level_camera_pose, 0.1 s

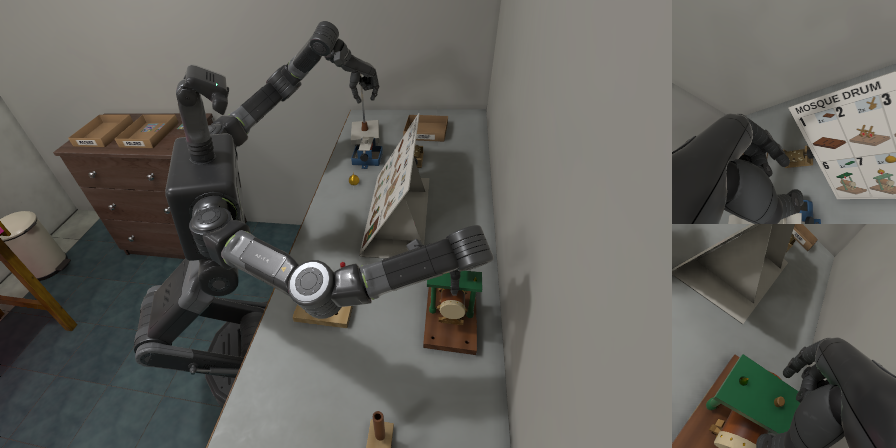R 191 763 653, 0 100 -1, 23 1 97, 45, tips 15 5 124, 16 88 125, 7 43 72, -10 40 62, -22 40 56. L 27 577 1256, 0 100 0, -98 0 -21, 16, tips 15 -25 124, 15 -69 126, 6 -43 74, -10 -40 66, -21 -39 60. Base. Camera 925, -8 66 75, 99 12 0
R548691413500600499523501597045t500500500i500500500m500500500r500500500l500500500 L507644564500600500402500479016t500500500i500500500m500500500r500500500l500500500 B500500500

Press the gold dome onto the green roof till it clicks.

R548686413500600499523501597046m500501501r500500502l500500501 Lt500499500i499501500m500499500
